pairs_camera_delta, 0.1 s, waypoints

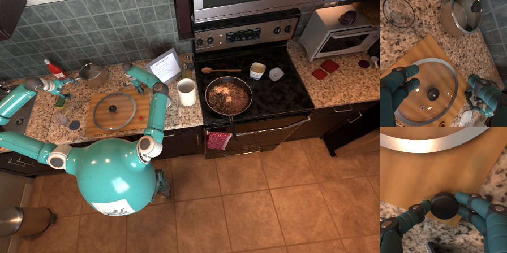R -372 -269 1372, 9 43 90, -55 -73 41, 35, tips 0 -26 145, 12 24 146, -12 27 146. L -734 -236 1145, 18 -10 98, 50 -85 -18, 74, tips 0 46 146, 12 -45 147, -12 -45 147. Base. Camera 1124, -8 -43 -90

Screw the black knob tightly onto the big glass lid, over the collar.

R: position x=+0 y=-4 z=-6 grip=-16 thumb thumb_x=+0 thumb_y=+29 thumb_z=-13 index index_x=+0 index_y=-21 index_z=-8 middle middle_x=+0 middle_y=-25 middle_z=-9 | L: position x=+0 y=-1 z=-1 rotation rx=-0.2 ry=+0.3 rz=-0.1 grip=-1 thumb thumb_x=+0 thumb_y=-1 thumb_z=+0 index index_x=+0 index_y=+0 index_z=+0 middle middle_x=+0 middle_y=+0 middle_z=+0 | base forward=+0 left=-1 turn_left=+0.0
